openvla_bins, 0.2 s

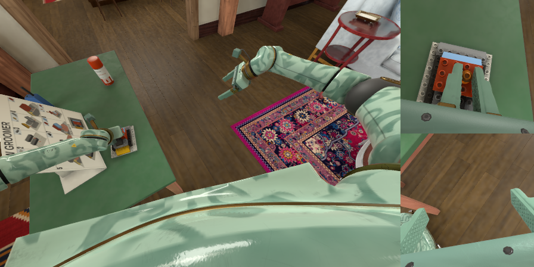R 107 -210 641, -63 23 75, 24 -85 47, 110. L -410 -12 678, -23 -18 96, 94 -30 17, 14. Base. Camera 684, 0 -48 -88

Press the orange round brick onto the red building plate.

128 128 128 128 128 128 255 128 128 128 128 128 128 1 128 128 128
